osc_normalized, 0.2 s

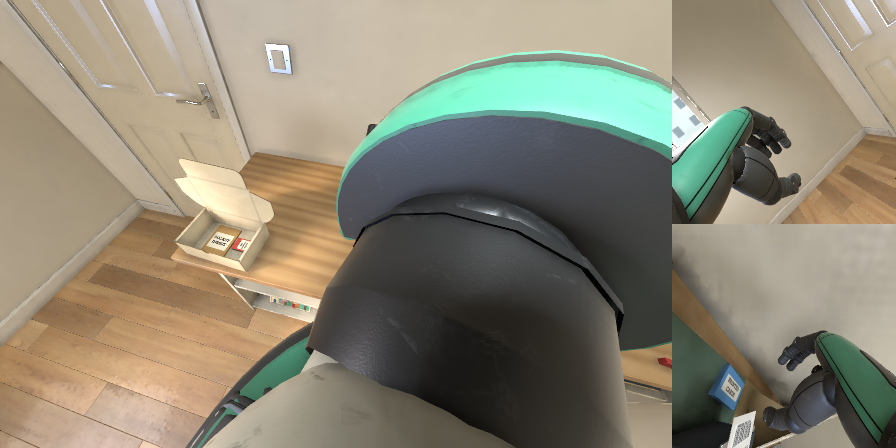R 160 -809 940, -75 -14 -65, 11 -99 8, 56, tips 15 11 124, 23 83 126, 7 82 126, -10 40 66, -22 39 59. L 518 255 1017, 63 -10 -77, -76 12 -64, 34, tips 15 -22 124, 21 -71 125, 4 -72 125, -12 -72 122, -27 -74 109. Base. Head -58 52. Camera 44 -64 1460, 32 -52 -79, -85 -53 1

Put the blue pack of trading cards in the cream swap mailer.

[-0.023, -0.036, -0.015, 0.000, 0.000, 0.000, -0.18, 0.000, 0.000, 0.000, 0.000, 0.000, 0.000, 0.000, 0.000, 0.000, 0.000, 0.000, 0.000, 0.000, 0.000, 0.000, 0.000, 0.000, 0.000, 0.000, 0.000, 0.000, 0.28, 0.000, 0.000, 0.000, 0.000, 0.000, 0.000, 0.000, 0.000, 0.000, 0.000, 0.000, 0.000, 0.000, 0.000, 0.000, 0.000, 0.000, 0.000, 0.000, 0.000]
